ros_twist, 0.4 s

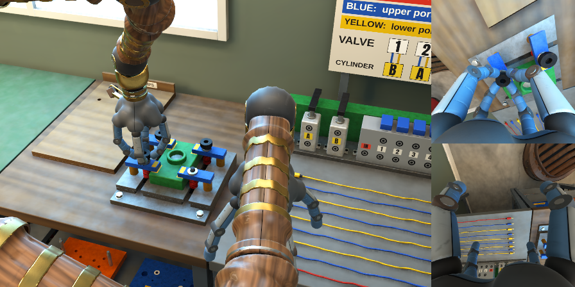R 620 -163 223, 0 0 -100, 0 100 0, 195, tips 0 -110 179, 109 0 179, 0 109 179, -109 0 179. L 490 309 115, 1 1 -100, 35 94 1, 27, tips 0 23 179, 23 0 178, -1 -24 179, -23 0 178. Base. Camera 328 -757 952, 25 75 -61, 94 -34 -3

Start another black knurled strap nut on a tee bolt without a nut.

right_twist: {linear: {x: 0.000, y: 0.000, z: 0.000}, angular: {x: 0.00, y: 0.00, z: 0.00}}
right_gripper: {position: 0.195}
right_thumb: {thumb_x: 0.000, thumb_y: 0.000, thumb_z: 0.000}
right_index: {index_x: 0.000, index_y: 0.000, index_z: 0.000}
right_middle: {middle_x: 0.000, middle_y: 0.000, middle_z: 0.000}
right_ring: {ring_x: 0.000, ring_y: 0.000, ring_z: 0.000}
left_twist: {linear: {x: 0.000, y: -0.001, z: -0.003}, angular: {x: 0.00, y: 0.00, z: -0.29}}
left_gripper: {position: 0.012}
left_thumb: {thumb_x: 0.000, thumb_y: 0.000, thumb_z: 0.000}
left_index: {index_x: 0.000, index_y: 0.000, index_z: 0.000}
left_middle: {middle_x: 0.000, middle_y: 0.000, middle_z: 0.000}
left_ring: {ring_x: 0.000, ring_y: 0.000, ring_z: 0.000}
cmd_vel: {linear: {x: 0.000, y: 0.000}, angular: {z: 0.000}}
